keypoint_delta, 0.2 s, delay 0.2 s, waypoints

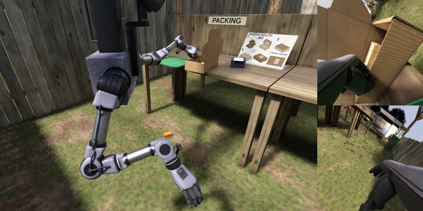R 106 683 479, 7 100 0, 70 -5 -71, 96, tips 15 -12 123, 26 105 124, 5 106 125, -16 106 122, -40 102 103. L 328 412 1658, 47 81 36, -75 14 65, 0, tips 14 -40 124, 21 -52 125, 5 -53 125, -12 -42 56, -28 -40 51. Base. Camera 1332, -1 48 88, 100 3 0

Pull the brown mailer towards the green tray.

R500500500t500500500 L496499505501500498501500498t504479491i499512495m500511494r500500500l500500500 B500500500
